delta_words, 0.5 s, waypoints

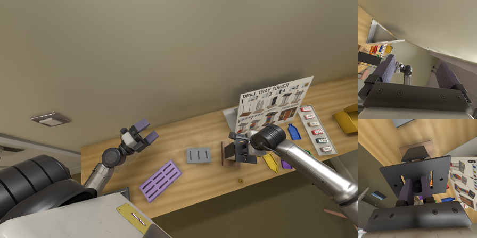R 318 646 127, 0 100 0, 11 0 99, 20. L -120 550 184, 76 -4 65, -21 -96 18, 94. Base. Camera 867, 0 92 39, 100 0 0

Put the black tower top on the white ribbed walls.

R right 1 down 3 away 1 ccw 1 close 20 L right 0 B500500500
